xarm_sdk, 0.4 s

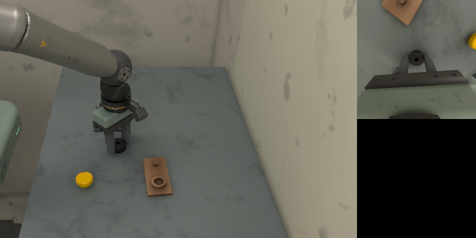R 438 -39 16, 0 0 -100, -70 -71 0, 39. Base. Camera 485 -790 684, 11 78 -61, 99 -8 6
arm.set_servo_cartesian([438.1, -39.4, 15.6, -179.8, -0.1, -44.8])
arm.set_gripper_position(298)
base.move(0.0, 0.0, 0.0)

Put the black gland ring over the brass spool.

arm.set_servo_cartesian([437.8, -38.1, 34.6, -179.8, -0.1, -42.3])
arm.set_gripper_position(260)
base.move(0.0, -0.1, 0.0)
